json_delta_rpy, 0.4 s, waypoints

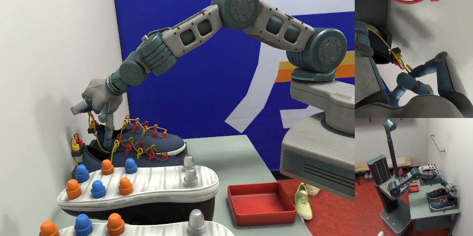R 682 407 179, 80 28 -54, 53 12 84, 81, tips 0 -124 138, 8 0 129, 0 -24 98, -8 0 129. Base. Camera -122 708 433, 72 -60 -34, -66 -75 -7

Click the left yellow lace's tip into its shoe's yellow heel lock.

{"arm": {"position": {"x": 12.8, "y": -6.2, "z": -20.7}, "rotation": {"roll": 0.5, "pitch": -2.7, "yaw": -3.7}, "thumb": {"thumb_x": 0.0, "thumb_y": -2.4, "thumb_z": -2.4}, "index": {"index_x": -6.6, "index_y": 0.0, "index_z": -5.9}, "middle": {"middle_x": 0.0, "middle_y": 0.2, "middle_z": 0.5}, "ring": {"ring_x": 6.1, "ring_y": 0.0, "ring_z": -5.4}}}
